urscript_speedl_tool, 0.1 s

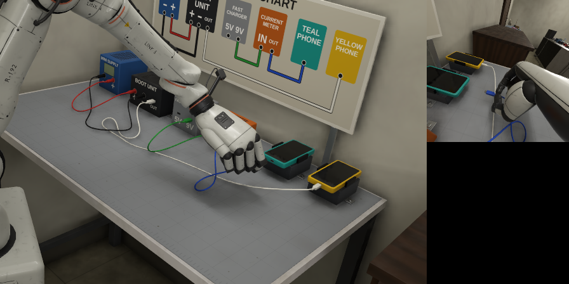R 171 616 1126, 35 92 19, 69 -11 -72, 0, tips 25 57 154, 26 77 157, 10 63 90, -14 60 81, -31 59 73. Base. Camera 674, 6 44 90, 99 -14 0

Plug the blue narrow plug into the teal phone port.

speedl(in_tool([0.036, 0.002, 0.032, -0.03, 0.00, -0.06]), a=5)
rq_move(255)
set_thumb([0.000, 0.000, 0.000])
set_index([0.000, 0.000, 0.000])
set_middle([0.000, 0.000, 0.000])
set_ring([0.000, 0.000, 0.000])
set_little([0.000, 0.000, 0.000])
set_base([0.000, 0.000, 0.00])
